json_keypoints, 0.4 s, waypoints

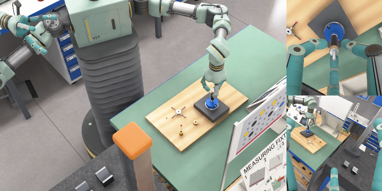R 266 -255 483, 65 75 -7, 74 -65 -17, 142, tips 0 -82 147, 71 41 147, -71 41 147. L 534 373 150, 0 0 -100, -25 97 0, 30, tips 0 23 147, 20 -11 146, -20 -12 146. Base. Camera 1440 -166 1370, -62 15 -77, 31 95 -7
{"right": {"points": [187.9, -345.8, 491.1, 206.6, -202.3, 496.4, 326.0, -308.4, 468.7], "thumb": [0.0, -81.8, 146.7], "index": [70.7, 40.8, 146.7], "middle": [-70.7, 40.8, 146.7]}, "left": {"points": [534.1, 373.3, 270.3, 527.8, 397.7, 150.3, 540.6, 349.0, 150.3], "thumb": [0.0, 23.4, 146.8], "index": [20.1, -11.3, 146.3], "middle": [-19.9, -11.7, 146.4]}, "base": [0.0, 0.0, 0.000]}

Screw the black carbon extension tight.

{"right": {"points": [187.9, -345.7, 491.2, 206.5, -202.2, 496.4, 326.0, -308.3, 469.0]}, "left": {"points": [534.9, 372.9, 270.2, 518.5, 376.9, 150.2, 551.1, 369.0, 150.2], "thumb": [0.0, 12.9, 146.8], "index": [11.6, -6.8, 146.3], "middle": [-11.4, -6.7, 146.4]}}
